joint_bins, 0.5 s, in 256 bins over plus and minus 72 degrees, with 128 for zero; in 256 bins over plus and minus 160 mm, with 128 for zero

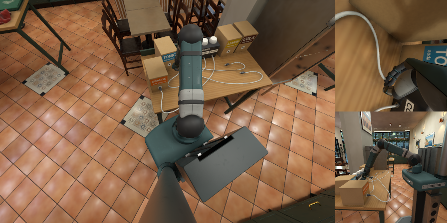R joints 30 58 91 -1 -76, 587 -334 850, -3 -65 -76, 80 43 -41, 12, tips 15 32 124, 24 59 125, 6 59 125. Torso joints 716. Base. Camera -10 144 1644, 34 -20 -92, -50 -87 0

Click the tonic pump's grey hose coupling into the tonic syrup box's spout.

124 129 124 147 85 1 127 129 128 128 128 128 128 129 128 128 128 128 128
